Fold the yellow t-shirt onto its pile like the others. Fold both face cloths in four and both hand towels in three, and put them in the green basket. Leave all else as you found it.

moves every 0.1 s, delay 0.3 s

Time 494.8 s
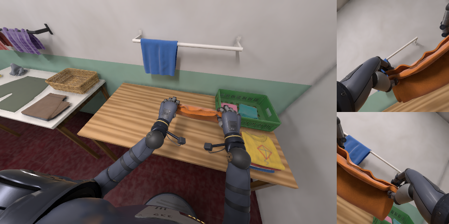C548 R562603342506553585504415553009t516536623i521559625m504561624r487556622l473558609e550633218 L509603354530553579481585450008t517462623i521439625m504438624r488443622l472440609e427630263 E514548

hold
hold
hold
hold
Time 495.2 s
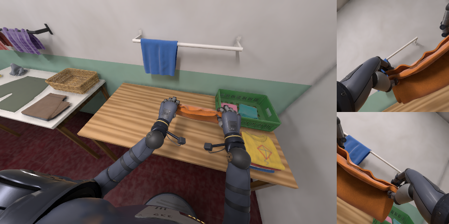C548 R562603342506553585504415553009t516536623i521559625m504561624r487556622l473558609e550633218 L509603354530553579481585450008t517462623i521439625m504438624r488443622l472440609e427630263 E514548

hold
hold
B500500496
B501500487
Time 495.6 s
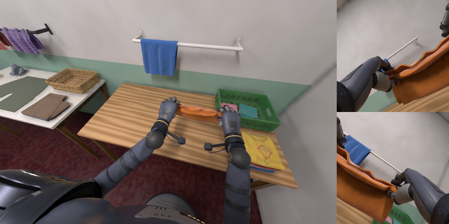C548 R562603342506553585504415553009t516536623i521559625m504561624r487556622l473558609e550633218 L509603354530553579481585450008t517462623i521439625m504438624r488443622l472440609e427630264 E514548

B501500476
L501500500 B501500467
B502500459
R501500499 B503500450
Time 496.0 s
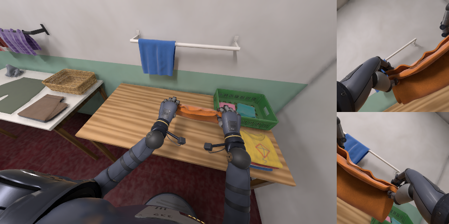C548 R562603342506553585504415553009t516536623i521559625m504561624r487556622l473558609e550633218 L509603354530553579481585450008t517462623i521439625m504438624r488443622l472440609e428630264 E514548

L501500500 B503500443
R501500500 B503500437
R501499499500501500500 B503500431
R501499499 L501499499500501500500 B504500426
